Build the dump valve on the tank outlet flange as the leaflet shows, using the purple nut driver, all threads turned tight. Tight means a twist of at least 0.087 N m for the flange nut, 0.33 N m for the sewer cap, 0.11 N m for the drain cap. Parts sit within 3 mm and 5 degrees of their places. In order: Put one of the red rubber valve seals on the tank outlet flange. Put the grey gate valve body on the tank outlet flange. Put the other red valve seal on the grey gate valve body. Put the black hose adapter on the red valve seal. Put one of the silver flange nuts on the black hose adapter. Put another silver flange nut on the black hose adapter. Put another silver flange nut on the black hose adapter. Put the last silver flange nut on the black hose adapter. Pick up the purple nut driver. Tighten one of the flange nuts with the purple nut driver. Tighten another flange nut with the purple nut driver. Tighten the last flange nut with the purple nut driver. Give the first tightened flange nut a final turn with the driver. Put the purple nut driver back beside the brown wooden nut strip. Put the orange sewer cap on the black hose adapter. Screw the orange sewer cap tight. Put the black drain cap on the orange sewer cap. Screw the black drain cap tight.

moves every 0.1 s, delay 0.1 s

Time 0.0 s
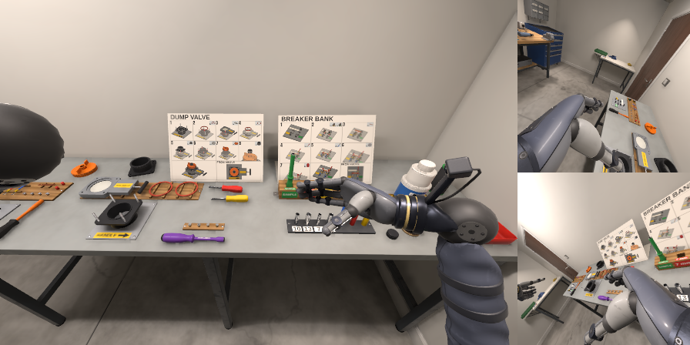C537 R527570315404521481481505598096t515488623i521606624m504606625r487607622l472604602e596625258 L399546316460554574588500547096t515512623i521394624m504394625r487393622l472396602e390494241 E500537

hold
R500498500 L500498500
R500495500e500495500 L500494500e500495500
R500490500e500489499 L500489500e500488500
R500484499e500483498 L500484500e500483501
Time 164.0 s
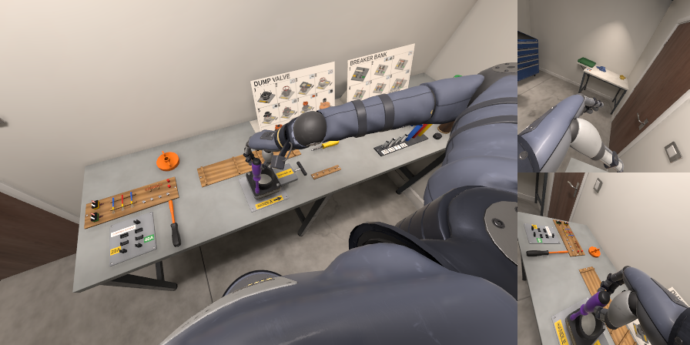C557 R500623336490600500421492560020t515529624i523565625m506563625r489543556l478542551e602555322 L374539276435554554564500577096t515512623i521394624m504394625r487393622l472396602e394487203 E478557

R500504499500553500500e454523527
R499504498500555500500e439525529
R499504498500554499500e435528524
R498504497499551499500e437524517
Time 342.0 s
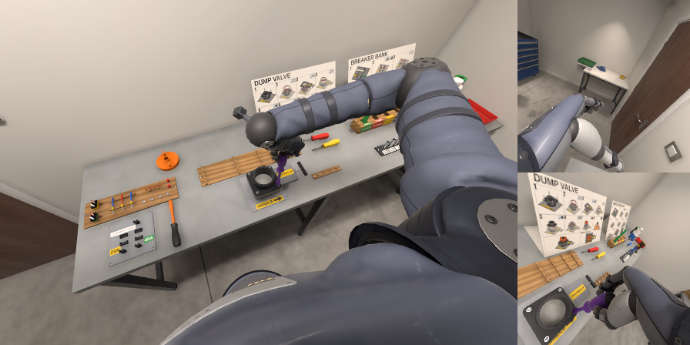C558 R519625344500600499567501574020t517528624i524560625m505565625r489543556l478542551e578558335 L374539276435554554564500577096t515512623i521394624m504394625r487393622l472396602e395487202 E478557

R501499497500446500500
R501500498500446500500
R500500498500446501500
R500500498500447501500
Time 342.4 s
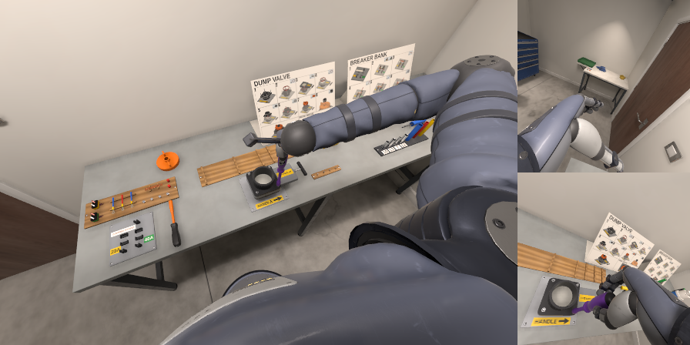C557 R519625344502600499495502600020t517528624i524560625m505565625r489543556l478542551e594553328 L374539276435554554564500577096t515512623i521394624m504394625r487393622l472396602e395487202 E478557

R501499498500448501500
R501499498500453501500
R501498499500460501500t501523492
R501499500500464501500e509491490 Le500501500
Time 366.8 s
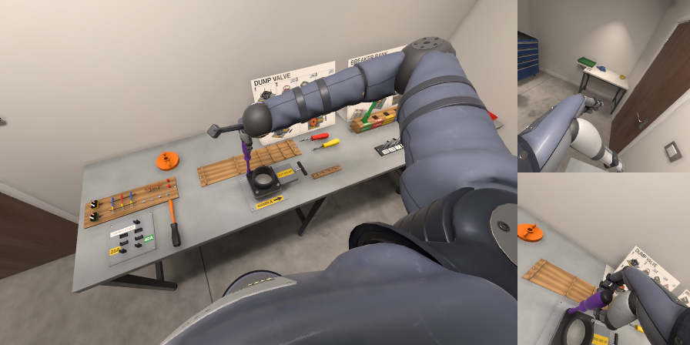C557 R492624357502600502467499594020t515527624i525564625m506559624r490543556l478542551e576550336 L374538276435554554564500577096t515512623i521394624m504394625r487393622l472396602e395487202 E478557

R499499501500456501500t503523493i496484494m500494498
R498499502499466501500
R498499501499473501500
R499499501500475501500
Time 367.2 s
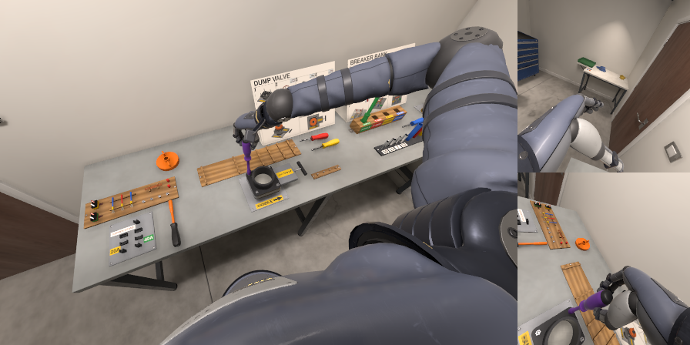C557 R491624357501600502417499555020t515527624i524565625m506559625r490543556l478542551e585545333 L374538276435554554564500577096t515512623i521394624m504394625r487393622l472396602e394487202 E478557

R500499501500475500500
R500499501500476500500e499504501
R499499500500476501500e504520500
R500501500500476500500e505530500
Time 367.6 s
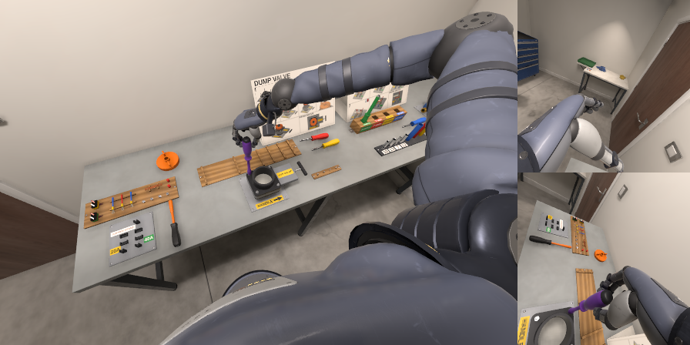C557 R491624358500600502404499526020t515527624i524565625m506559625r490543556l478542551e584542333 L374538276435554554564500577096t515512623i521394624m504394625r487393622l472396602e395487202 E478557

R500500500500475500500
R499499500500468500500e493535502
R498500499500458500500
R499502498499463501500
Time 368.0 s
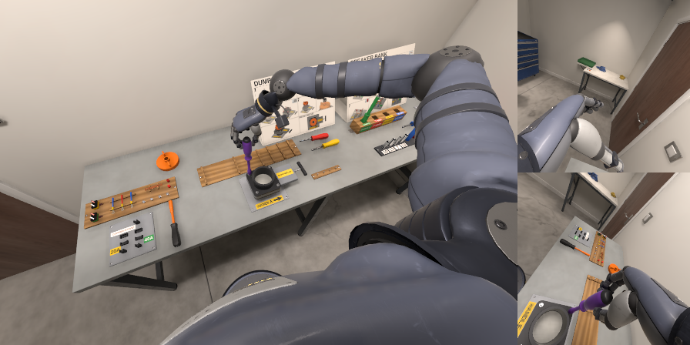C557 R491624358499600502401499483020t515527624i524565625m506559625r490543556l478542551e584555333 L374539276435554554564500577096t515512623i521394624m504394625r487393622l472396602e394487202 E478557

R498504499500481501500
R500506500
hold
hold
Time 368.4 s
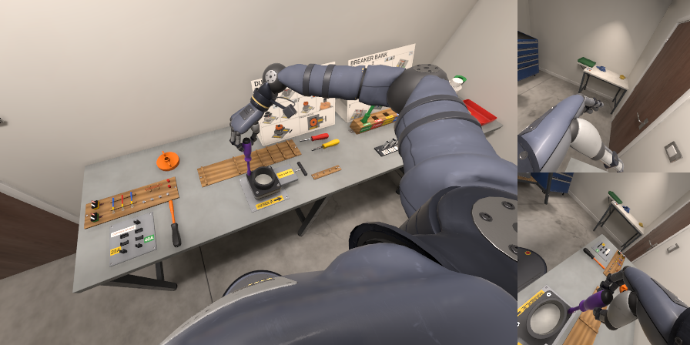C557 R490626357497600501413498452020t515527624i524565625m506559625r490543556l478542551e579561335 L374539276435554554564500577096t515512623i521394624m504394625r487393622l472396602e395487202 E478557

hold
hold
R500504501500517499500
R501504501500535499500
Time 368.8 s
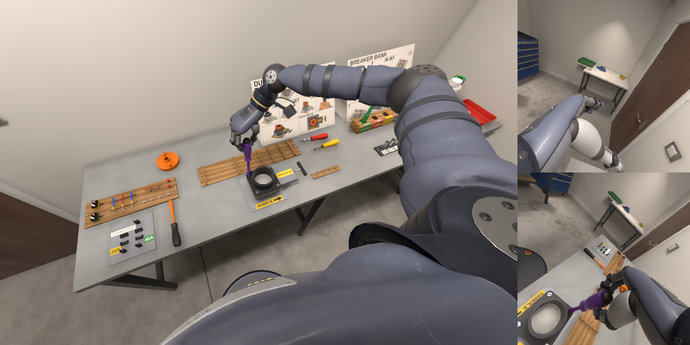C557 R490626358497600501413498452020t515527624i524565625m506559625r490543556l478542551e578561335 L374539276435554554564500577096t515512623i521394624m504394625r487393622l472396602e394487203 E478557

R503504500500540499500e521483493
R504504500500535500500e515482495
R503504500500531500500e511484496
R501504500500529500500e505486498
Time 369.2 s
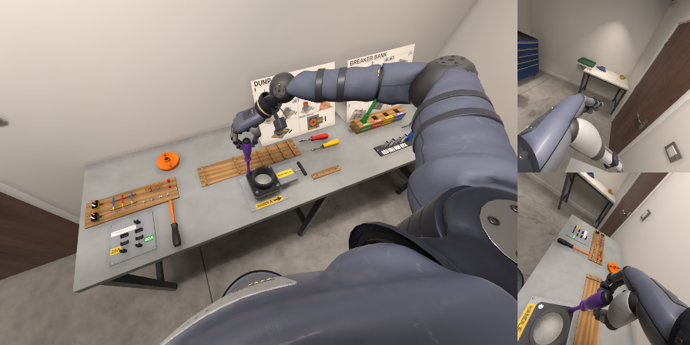C557 R491625358499600502400499500020t515527624i524565625m506559624r490543556l478542551e586555333 L374539276435554554564500577096t515512623i521394624m504394625r487393622l472396602e394487203 E478557

R500505500500529500500e502487500
R501505499500529500500
R502504499500529500500
R503504499500531500500
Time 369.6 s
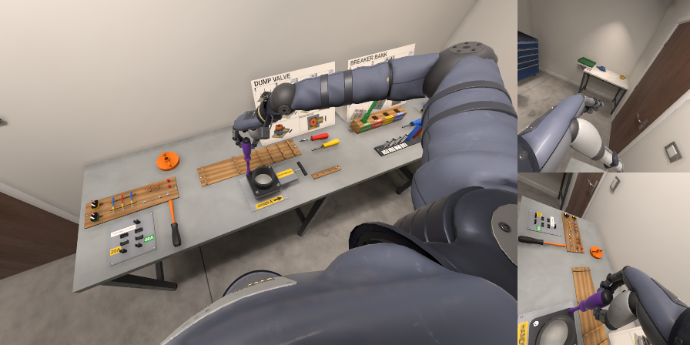C557 R491625358500600502409499540020t515527624i524565625m506559624r490543556l478542551e588550332 L374539276435554554564500577096t515512623i521394624m504394625r487393622l472396602e395487203 E478557

R502505500500538500500
R501504499500545500500e480514508
R500504499500550500500e470515511
R500504498501553500500e459516513
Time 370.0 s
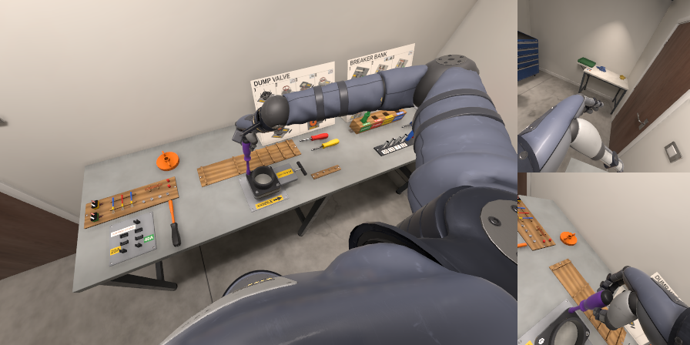C557 R492625358501600502443499582020t515527624i524565625m506559624r490543556l478542551e584556333 L374539276435554554564500577096t515512623i521394624m504394625r487393622l472396602e394487203 E478557

R500504498501555500500e453515513
R500504498500555500500e449516510
R500504498500555499500t502524492i497483494e450518506
R500505498500555499500e450506505
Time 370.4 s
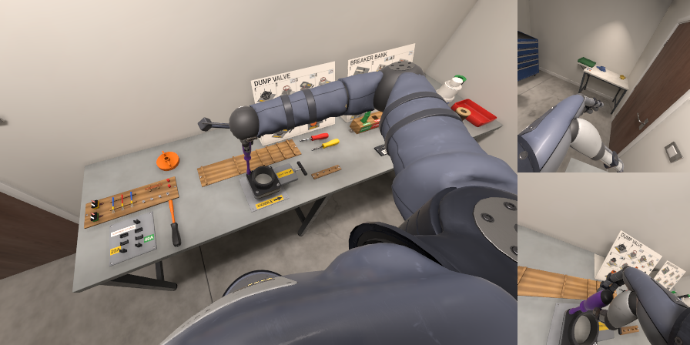C557 R492625357501600501508499600020t515527624i524565625m506559624r490543556l478542551e567562338 L374539276435554554564500577096t515512623i521394624m504394625r487393622l472396602e395487203 E478557

R499505498500555499500e451493504
R499504499500554499500e459496501
R499501499500539499500t502525492m500494497e474502499
R500497500500516500500
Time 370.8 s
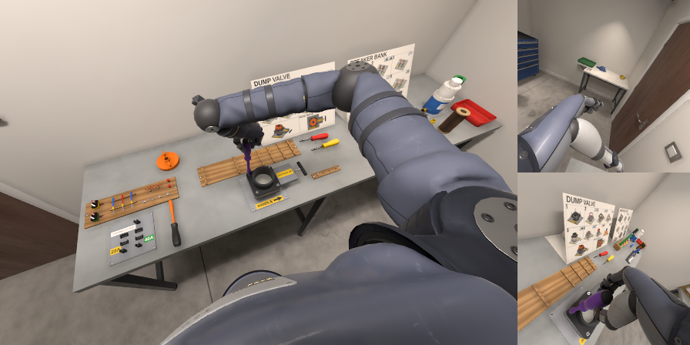C557 R492626357502600499583499556020t515527624i524565625m506559624r490543556l478542551e548562340 L374539276435554554564500577096t515512623i521394624m504394625r487393622l472396602e395487203 E478557

R501496502501487500500t502524492
R502497502501462500500
R502498501501450500500e531483502
R501499500500446501500
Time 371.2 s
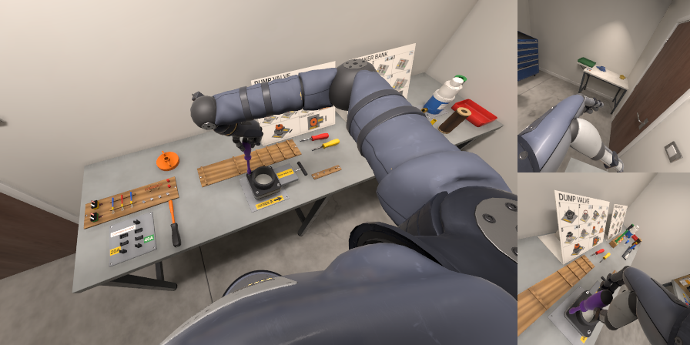C558 R492625356503600499576498565020t515527624i524565625m506559624r490543556l478542551e550560340 L374539276435554554564500577096t515512623i521394624m504394625r487393622l472396602e395487202 E478557

R500499501500446501500e542482497
R500499502500446500500
R500499502500446500500e548485491
R500500502500446501500
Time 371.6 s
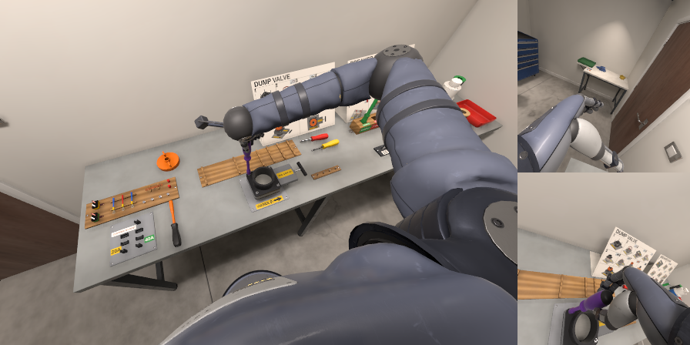C557 R492625357502600501506499600020t515527624i523565625m506559624r490543556l478542551e567554339 L374539276435554554564500577096t515512623i521394624m504394625r487393622l472396602e394487203 E478557

R499499501500447501500e542489486
R499498500500449501500
R499499500499456501500
R499499502499466501500e507483496
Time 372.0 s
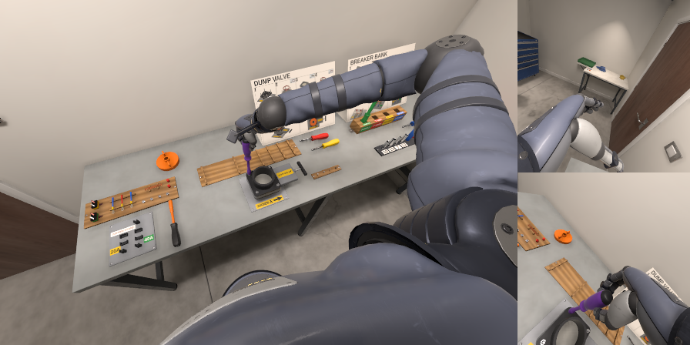C557 R492624357502600502442499581020t515527624i523565625m506559624r490543556l478542551e583548334 L374538276435554554564500577096t515512623i521394624m504394625r487393622l472396602e394487202 E478557

R498499502500472501500
R498499501500475501500
R499500501500476501500
R499499501500476501500e501506500
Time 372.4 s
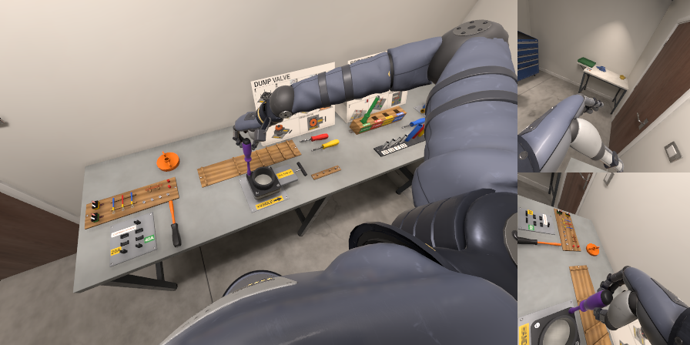C557 R491626357500600502408499539020t515527624i523565625m506559624r490543556l478542551e584542333 L374540276435554554564500577096t515512623i521394624m504394625r487393622l472396602e395487203 E478557

R499499501500476500500e504522500
R500500500500476500500e504528500
R500499500500476500500e502529500 Le500500500
R500500499500470500500e496535501
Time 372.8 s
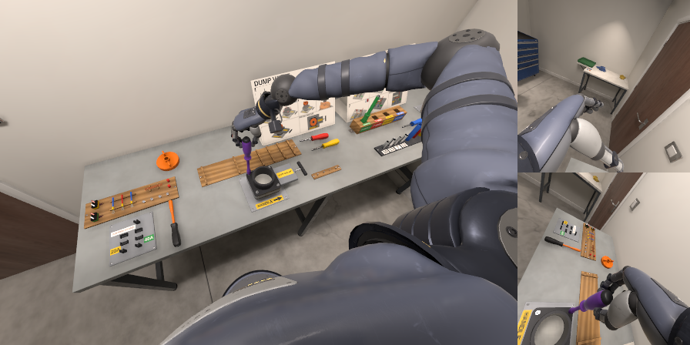C557 R491624358499600502400499505020t515527624i523565625m506559624r490543556l478542551e585548333 L374539276435554554564500577096t515512623i521394624m504394625r487393622l472396602e395487202 E478557

R499500499500459500500e483535505
R498502499500461501500
R498505499500479501500
R500506499500494500500
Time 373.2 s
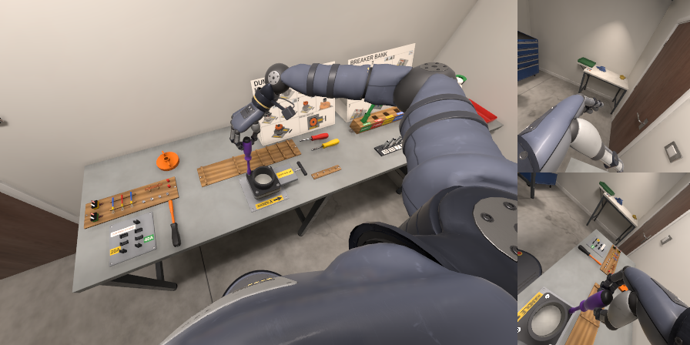C557 R490625358498600501410498456020t515527624i523565625m506559624r490543556l478542551e579560334 L374539276435554554564500577096t515512623i521394624m504394625r487393622l472396602e395487202 E478557

R501504499
hold
hold
hold
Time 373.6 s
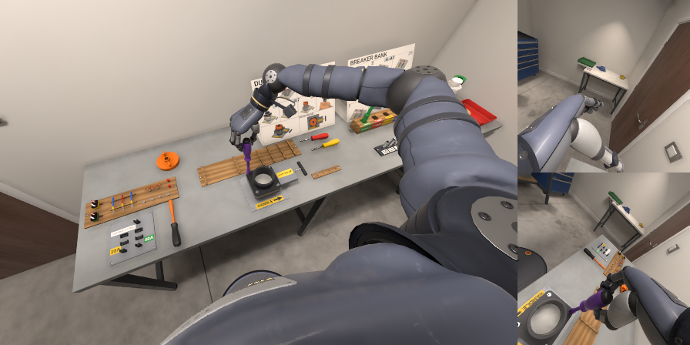C557 R490625358497600501413498451020t515527624i523565625m506559624r490543556l478542551e578562335 L374539276435554554564500577096t515512623i521394624m504394625r487393622l472396602e395487203 E478557

R501504502500518499500
R502505501500536499500e522486493
R504505500500540499500e522479493
R504504499500535500500
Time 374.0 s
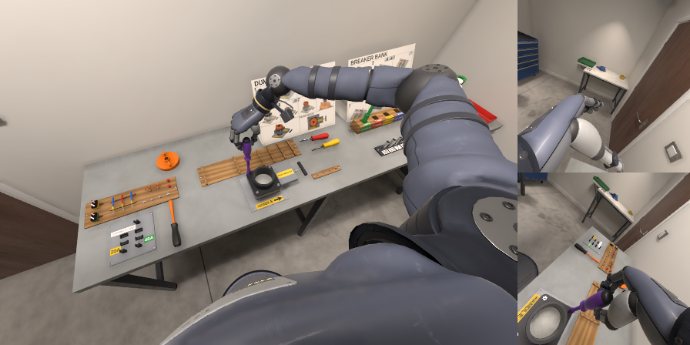C557 R490625358498600501406498467020t515527624i523565625m506559624r490543556l478542551e583559333 L374539276435554554564500577096t515512623i521394624m504394625r487393622l472396602e395487202 E478557

R502505500500530500500
R501505500500528500500
R501505500500529500500e502488500
R502505499499530500500
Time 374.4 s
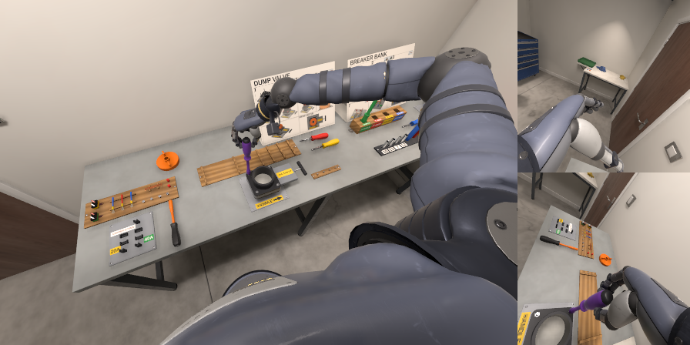C557 R491625358499600502401499515020t515527624i523565625m506559624r490543556l478542551e587552332 L374538276435554554564500577096t515512623i521394624m504394625r487393622l472396602e394487203 E478557

R502505498499530500500
R502505498500531500500
R502505499500537500500
R501505499500545500500e481514508
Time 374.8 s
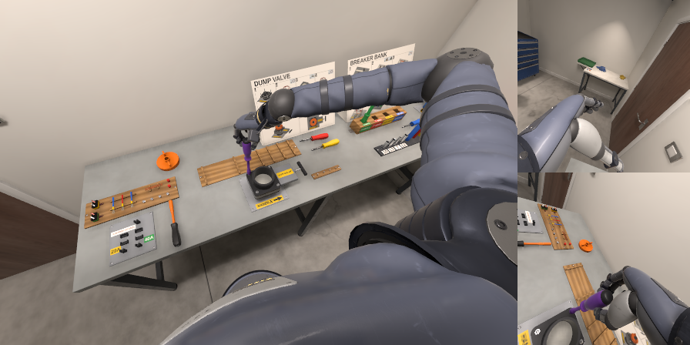C557 R491626358500600502417499555020t514527624i523565625m506559624r490543556l478542551e588553332 L374539276435554554564500577096t515512623i521394624m504394625r487393622l472396602e395487203 E478557

R500505499500551500500
R500505498500553499500
R500504498500554499500e453517512
R500504498500555500500e449515510
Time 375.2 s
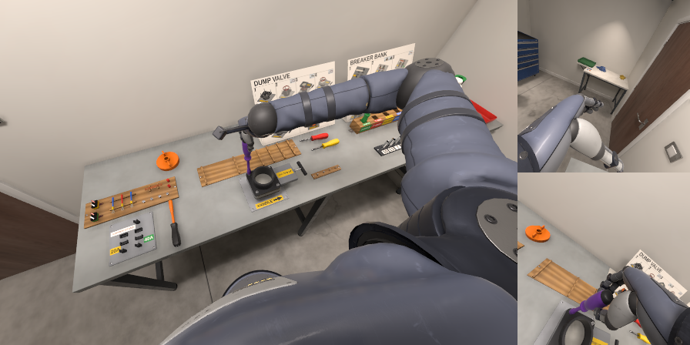C557 R492625358501600501478499597020t514527624i523565625m506559624r490543556l478542551e577559336 L374538276435554554564500577096t515512623i521394624m504394625r487393622l472396602e395487203 E478557

R499505498501555500500e449515507
R499505497500555499500e450507505
R499505497500555499500e452493504
R499504499500554499500t502525492i498482494m500493498e459496501
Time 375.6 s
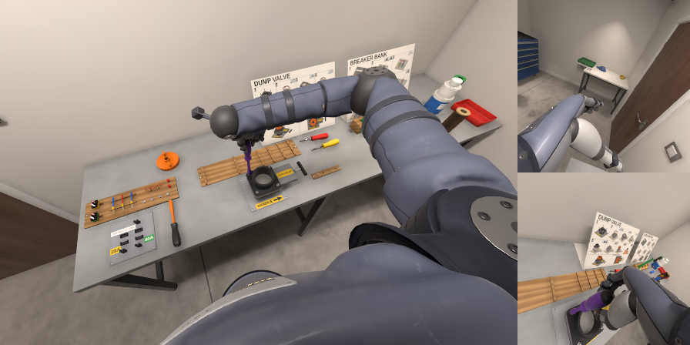C557 R492626357501600500555499584020t514527624i523565625m506559624r490543556l478542551e556564340 L374539276435554554564500577096t515512623i521394624m504394625r487393622l472396602e395487203 E478557

R499501500500538499500
R499497501
R501496502501487500500t504524493i497483494
R502497502501463501500t504522493m500494497
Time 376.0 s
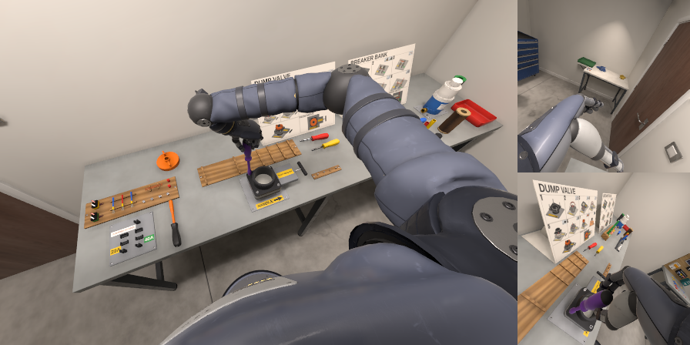C557 R492625356503600498590498544020t513527624i525564625m506560625r490543556l478542551e546563339 L374539276435554554564500577096t515512623i521394624m504394625r487393622l472396602e395487202 E478557

R502498500500450501500t504521494i496484495m500494498e531481502
R501498500500446500500m500495498
R501499501501446500500t503520494i497485494e541482497
R500500502500446501500i497485494 Le500503499
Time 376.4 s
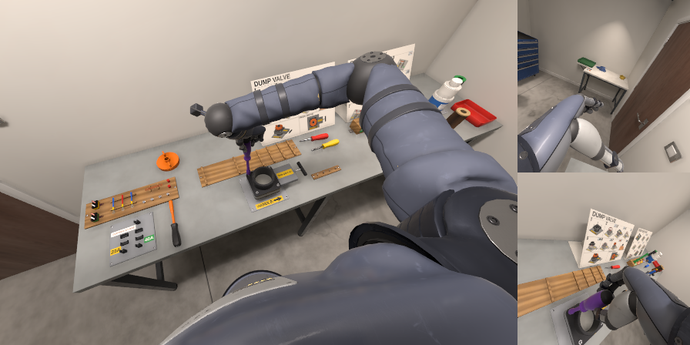C557 R492625357502600500544499590020t514527624i524565626m506559625r490543556l478542551e557557340 L374539276435554554564500577096t515512623i521394624m504394625r487393622l472396602e394487203 E478557

R499500502500446501500t503519495e547485491
R500500501500446500500t503520494i497484495
R499497501500447501500t503522493i498483494m500494498
R500499501499449501500t503523493e533487487
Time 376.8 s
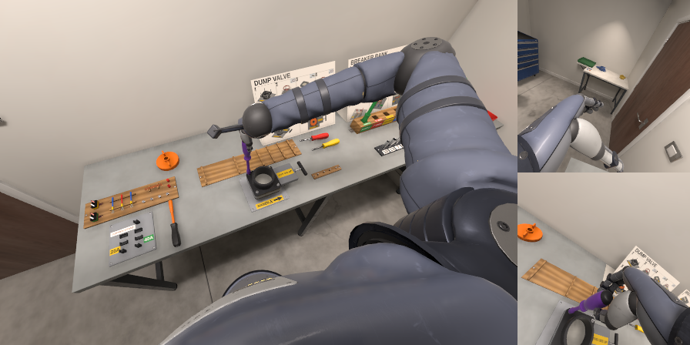C557 R492625357502600502467499594020t514526624i524565625m506559625r490543556l478542551e576550336 L374538276435554554564500577096t515512623i521394624m504394625r487393622l472396602e395487202 E478557

R499499501500456501500
R498499502500466501500
R498500501499473501500
R499499501499475501500e496483500
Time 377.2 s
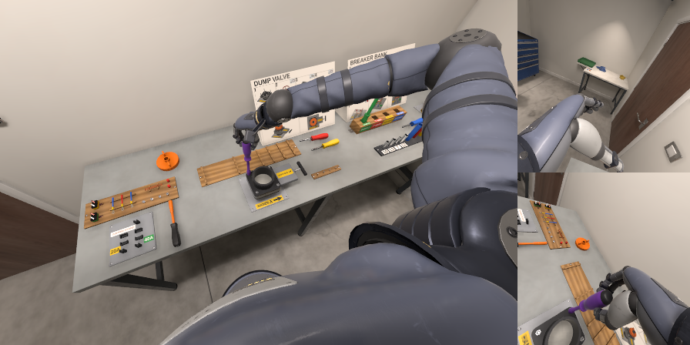C557 R491625357501600502417499556020t514527624i525564625m506559625r490543556l478542551e585545333 L374539276435554554564500577096t515512623i521394624m504394625r487393622l472396602e394487202 E478557

R500499501500475501500t504522494i496484495m500495498
R500498501501476500500e498503501
R499499500500476500500e505521500
R499500500499476500500t503520494i497484494e505529500
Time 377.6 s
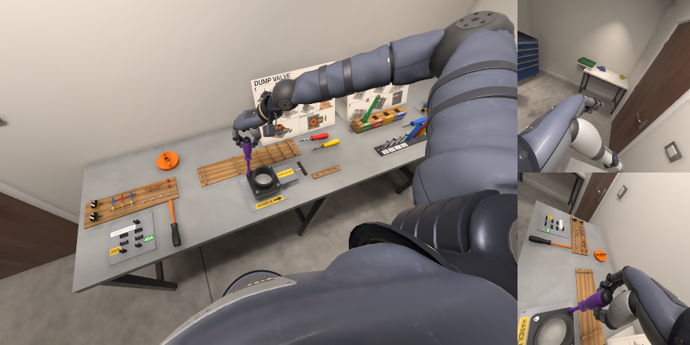C557 R491624358499600502403499523020t515527624i525565626m506559625r490543556l478542551e584541333 L374538276435554554564500577096t515512623i521394624m504394625r487393622l472396602e395487202 E478557

R500500500500476501500t502519494m500496498e502531500 Le500500500
R499500500500470500500t502518495i497485495e496534501
R499500499500460500500e483534505
R498502498500461501500t502520494
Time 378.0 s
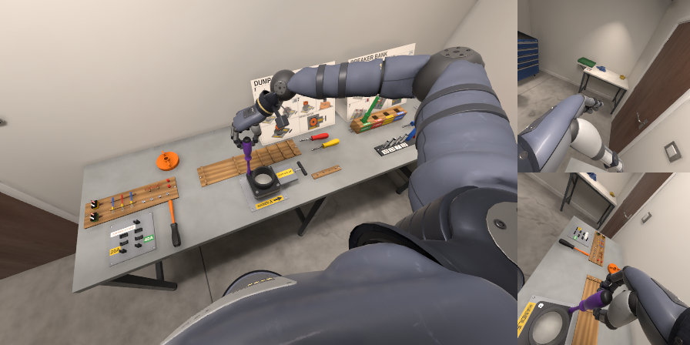C557 R491624358499600502400499491020t515526624i524564625m506559625r490543556l478542551e584554333 L374538276435554554564500577096t515512623i521394624m504394625r487393622l472396602e394487202 E478557

R498506499500478501500
R499507500
Rt502521494i497484494
Rt502522493i497483494m500495498
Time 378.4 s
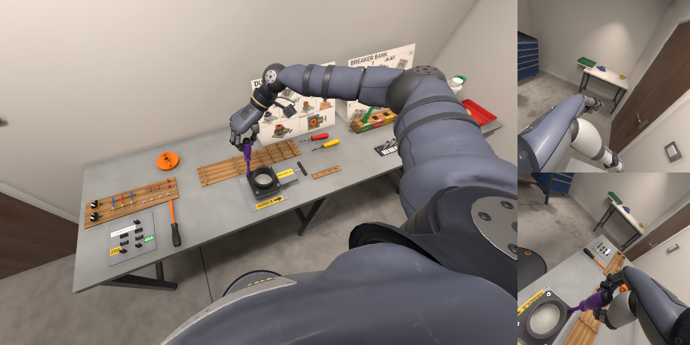C557 R490626358497600500413498451020t515527624i524565626m506559624r490543556l478542551e578561335 L374539276435554554564500577096t515512623i521394624m504394625r487393622l472396602e395487202 E478557

R502505500
Rt503523493
R501505501500508499500m500494498
R502505501500525499500
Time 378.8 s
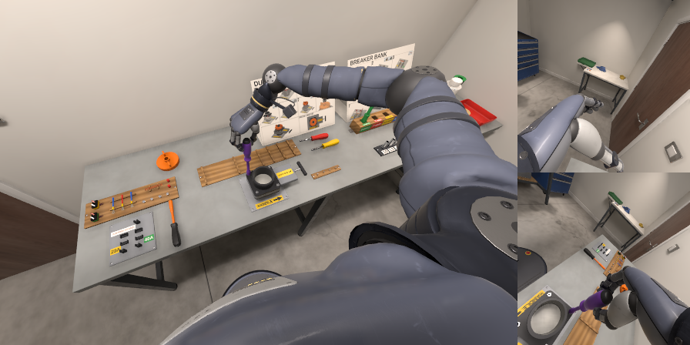C557 R490626358497600501413498451020t515527624i524565625m506559624r490543556l478542551e578562335 L374539276435554554564500577096t515512623i521394624m504394625r487393622l472396602e394487203 E478557

R503505501500538499500e522485493
R504505500500538499500e519479494
R503505500500533500500e512481496
R502505500500529500500
